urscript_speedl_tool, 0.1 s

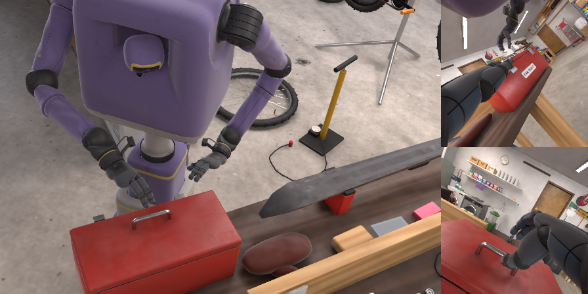R -100 1003 874, 50 80 -32, 39 -54 -74, 44, tips 17 10 106, 26 70 107, 7 70 107. L 55 1195 1125, -28 75 -60, 32 67 68, 26, tips 51 -88 64, 26 -129 85, 7 -129 85. Camera 2149, 7 67 74, 99 -10 0

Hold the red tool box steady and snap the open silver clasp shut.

speedl(in_tool([-0.013, 0.000, 0.134, 0.00, 0.00, 0.00]), a=5) # right
rq_move(144) # right
set_thumb([0.000, 0.000, 0.000]) # right
set_index([0.000, -0.018, 0.001]) # right
set_middle([0.000, -0.018, 0.001]) # right
speedl(in_tool([0.004, 0.032, 0.075, 0.00, 0.00, 0.00]), a=5) # left
rq_move(176) # left
set_thumb([0.000, 0.000, 0.000]) # left
set_index([0.000, 0.000, 0.000]) # left
set_middle([0.000, 0.000, 0.000]) # left
